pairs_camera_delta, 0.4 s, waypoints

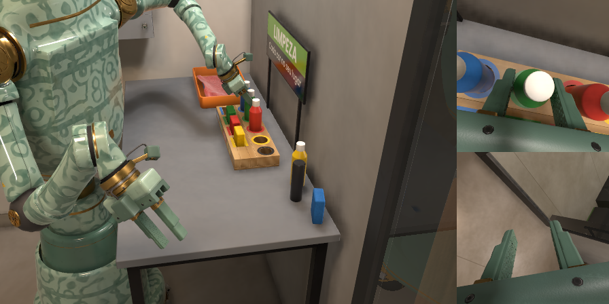R -103 151 805, 60 77 20, 71 -41 -57, 41. L 78 -171 1544, 57 64 52, 19 51 -84, 43. Base. Camera 763, 0 -85 -52

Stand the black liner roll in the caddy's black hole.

R: position x=+0 y=+0 z=+0 rotation rx=+0.3 ry=+0.5 rz=+0.2 | L: position x=-3 y=-4 z=-3 rotation rx=+0.0 ry=+0.0 rz=+0.0 grip=+12 | base forward=+1 left=+0 turn_left=+0.0
